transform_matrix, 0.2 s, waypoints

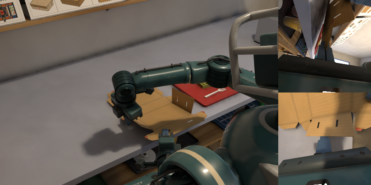R 526 70 62, 24 -23 -94, -97 -7 -23, 0. L 418 -8 45, 80 -59 -7, 9 1 100, 1. Base. Camera -258 570 789, 69 -48 -55, -57 -82 0
right matrix: 0.017 -0.970 0.241 0.526 -0.970 -0.074 -0.230 0.070 0.241 -0.230 -0.943 0.062; gripper: 0.000
left matrix: 0.586 0.094 0.805 0.418 0.808 0.011 -0.589 -0.008 -0.064 0.996 -0.069 0.045; gripper: 0.001
base: 0.000 0.000 0.000

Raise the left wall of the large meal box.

right matrix: 0.007 -0.986 0.167 0.527 -0.983 -0.037 -0.179 0.046 0.182 -0.163 -0.970 0.080
left matrix: 0.575 0.090 0.813 0.419 0.816 0.011 -0.578 -0.006 -0.061 0.996 -0.068 0.045; gripper: 0.000
